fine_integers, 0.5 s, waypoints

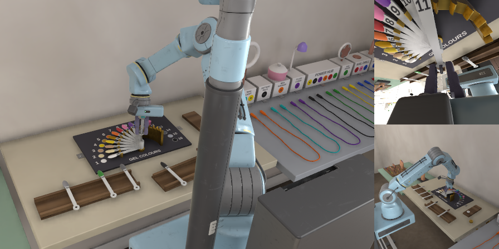R 553 -1 889, -33 18 -93, -48 -88 0, 17. Base. Camera -444 513 1679, 68 -48 -56, -53 -84 8
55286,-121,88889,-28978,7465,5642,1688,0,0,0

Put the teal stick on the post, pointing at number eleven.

55279,-114,88080,-28979,7471,5632,0,1,-5,-1
